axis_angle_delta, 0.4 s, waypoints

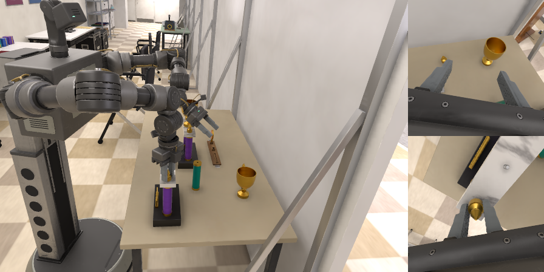R 531 -217 208, 0 1 -100, 49 87 1, 25. L 655 121 244, 80 -19 -57, -23 -97 0, 80. Base. Camera 720 -1021 786, -8 89 -45, 99 12 7

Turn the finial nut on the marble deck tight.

right position: 0.0 0.1 0.0; rotation: 0.00 0.01 -1.00 50.9; gripper: 0.1
left position: 0.0 0.0 0.0
